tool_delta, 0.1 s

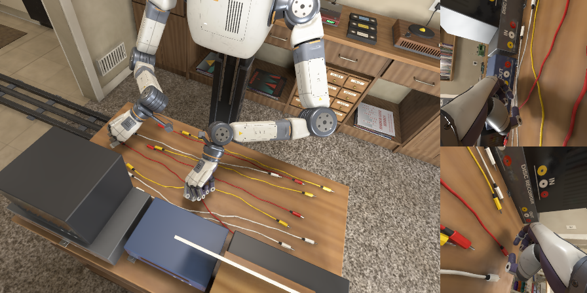R -294 742 577, -49 83 29, -50 0 -86, 9, tips 17 29 106, 18 64 108, 6 43 74, -10 40 66, -22 39 60. L 21 741 355, 29 85 -44, 84 0 55, 9, tips 18 -30 106, 18 -64 107, 6 -43 74, -10 -40 66, -21 -39 60. Camera 1572, 8 79 61, 99 -10 0

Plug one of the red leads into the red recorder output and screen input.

R514500520499501499501t500500500i500501500m500500500r500500499l501500501 L515500519501500501501t500500500i500500500m500500499l500500500
